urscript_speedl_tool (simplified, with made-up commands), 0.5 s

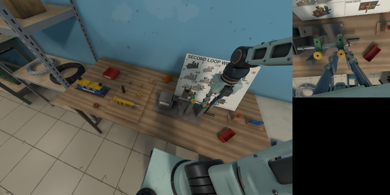R 340 486 324, 1 100 0, 99 -1 -17, 24. Base. Camera 641, 0 80 60, 100 0 0

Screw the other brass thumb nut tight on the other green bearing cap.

speedl(in_tool([-0.001, 0.001, 0.000, -0.01, 0.00, 2.11]), a=5)
rq_move(255)
set_base([0.000, 0.000, 0.000])
